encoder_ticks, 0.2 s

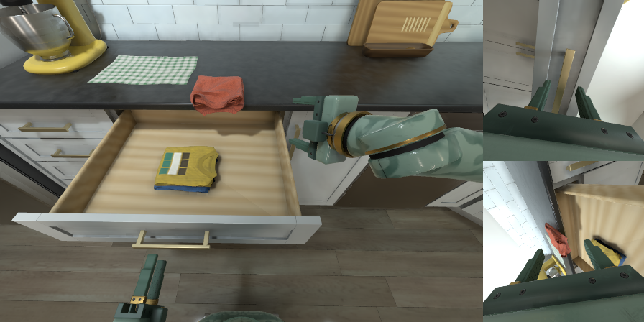R joints 87 54 -74 142 55 -86 15, 516 -124 253, 82 34 -47, -50 0 -87, 77. L joints -12 49 -68 128 -74 -92 43, 278 191 44, 100 -2 -1, 1 0 100, 49. Torso joints 228. Base. Head 0 50. Camera 191 0 507, 64 0 -77, 0 -100 0
3037,2658,1208,3666,2676,1065,2221,77,1911,2611,1278,3508,1209,1006,2534,49,228,0,0,2048,2048,2617

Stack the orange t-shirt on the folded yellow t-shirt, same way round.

3037,2658,1208,3666,2675,1066,2221,77,1896,2739,1290,3540,1189,1029,2618,49,228,0,0,2048,2048,2617
